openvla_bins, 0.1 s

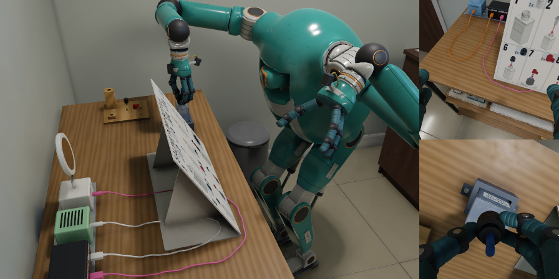R -98 -144 1364, 0 84 54, 64 41 -65, 21, tips 0 -20 145, 12 19 146, -12 18 146. L 214 -10 899, -67 75 -1, -50 -44 75, 126, tips 0 75 145, 12 -74 147, -12 -74 147. Base. Camera 1542, -2 -84 -55

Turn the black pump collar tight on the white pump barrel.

128 128 128 128 161 148 12 128 128 128 128 128 128 128 128 128 128 128 128 128 128 128 255 128 128 128 128 128 128 128 128 128 128 128 128
